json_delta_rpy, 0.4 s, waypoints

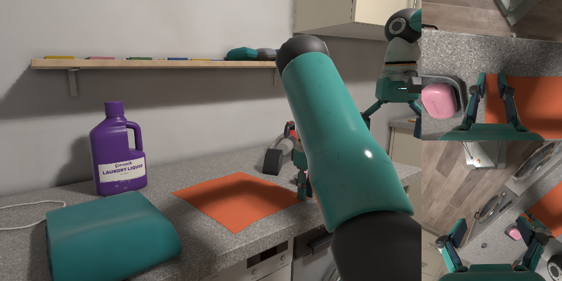R 433 64 213, 0 0 -100, 0 100 0, 96. L 547 227 16, 0 0 -100, -74 67 0, 24. Camera -257 321 356, 95 22 -22, 22 -98 -2

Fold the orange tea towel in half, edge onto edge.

{"right": {"position": {"x": 1.4, "y": 0.3, "z": -0.6}}, "left": {"position": {"x": -2.7, "y": 2.5, "z": -2.3}, "rotation": {"roll": -0.1, "pitch": 0.1, "yaw": 0.0}, "grip": 0.15}}
